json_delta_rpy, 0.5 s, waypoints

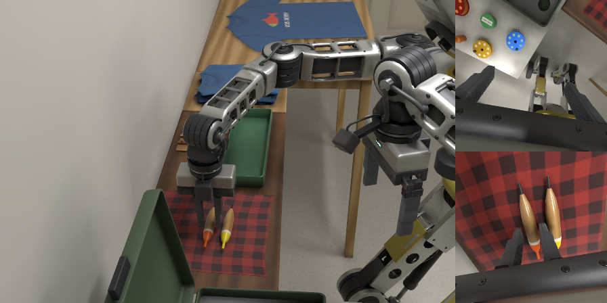R 554 -42 32, 0 0 -100, -95 33 0, 26. L 325 254 260, 0 0 -100, 0 -100 0, 110. Camera 668 869 808, -14 -82 -56, -98 20 -4

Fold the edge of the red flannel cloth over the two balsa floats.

{"right": {"position": {"x": -63.9, "y": 21.9, "z": 17.6}, "rotation": {"roll": -0.1, "pitch": 0.0, "yaw": 0.0}, "grip": 0.20}, "left": {"position": {"x": -0.1, "y": 0.0, "z": 0.1}}}
